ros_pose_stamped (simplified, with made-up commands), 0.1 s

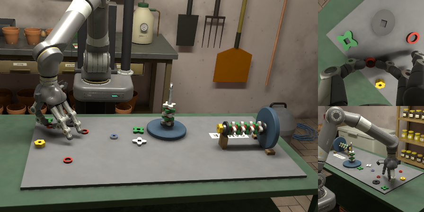R 546 -175 37, 0 0 -100, 57 82 0, 23, tips 0 -25 157, 30 113 166, 0 21 160, -30 113 166. Base. Camera 1807 -28 713, -89 19 -41, 16 98 9
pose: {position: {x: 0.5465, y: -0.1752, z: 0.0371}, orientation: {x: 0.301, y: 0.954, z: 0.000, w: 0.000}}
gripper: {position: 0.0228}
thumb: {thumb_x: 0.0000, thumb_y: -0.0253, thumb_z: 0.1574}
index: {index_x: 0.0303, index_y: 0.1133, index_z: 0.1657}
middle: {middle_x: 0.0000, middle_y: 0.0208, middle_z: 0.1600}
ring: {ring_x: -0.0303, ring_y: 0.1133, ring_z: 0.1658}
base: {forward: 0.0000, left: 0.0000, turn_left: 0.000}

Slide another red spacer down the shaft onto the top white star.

pose: {position: {x: 0.5467, y: -0.1591, z: 0.0759}, orientation: {x: 0.293, y: 0.956, z: 0.000, w: 0.000}}
gripper: {position: 0.0077}
thumb: {thumb_x: 0.0000, thumb_y: -0.0226, thumb_z: 0.1565}
index: {index_x: 0.0303, index_y: 0.1053, index_z: 0.1707}
middle: {middle_x: 0.0000, middle_y: 0.0167, middle_z: 0.1583}
ring: {ring_x: -0.0303, ring_y: 0.1053, ring_z: 0.1708}
base: {forward: -0.0002, left: 0.0000, turn_left: 0.000}
